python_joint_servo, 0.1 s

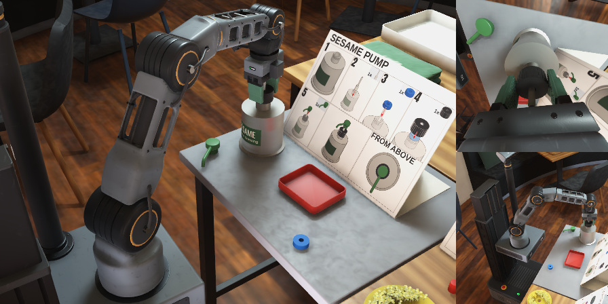R joints -23 26 78 0 76 92, 525 199 164, 1 0 -100, 93 36 1, 52. Torso joints 343. Base. Camera -174 -798 885, 41 69 -60, 86 -52 -1
arm.servo_j([-0.406, 0.447, 1.354, -0.003, 1.331, 1.609])
arm.gripper.move(0.052)
torso.move(0.343)
base.move(0.000, 0.000, 0.000)

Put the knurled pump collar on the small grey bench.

arm.gripper.move(0.039)
